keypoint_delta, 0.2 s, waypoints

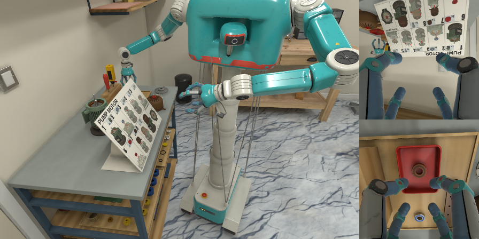R -365 603 1333, -1 100 0, 60 1 -80, 47, tips 0 -30 123, 30 0 123, 0 30 123, -30 0 123. L 22 396 715, -81 42 41, -6 63 -77, 70, tips 0 42 123, 42 0 123, 0 -41 123, -42 0 123. Base. Camera 1528, -2 56 83, 100 3 0

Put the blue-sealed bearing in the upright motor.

R494493457497500502503500495i500500500m500500500r500500500 L500500500499503496500498503t500501500i500500500m500499500r500500500 B500500500
